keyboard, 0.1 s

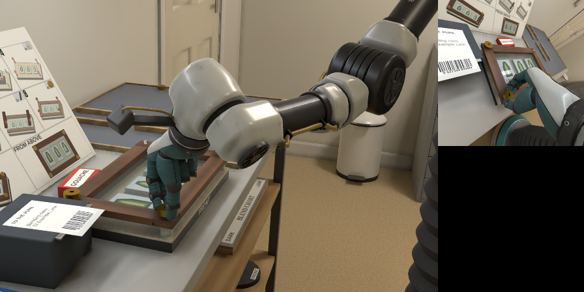R -67 364 708, 0 100 0, -41 0 91, 18, tips 15 29 125, 23 63 125, 6 62 125, -10 43 56, -22 42 51. Base. Camera 434, 1 35 94, 100 -3 0

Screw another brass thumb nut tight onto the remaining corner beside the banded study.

> x14 thumb -2 -5 1 index 1 2 1
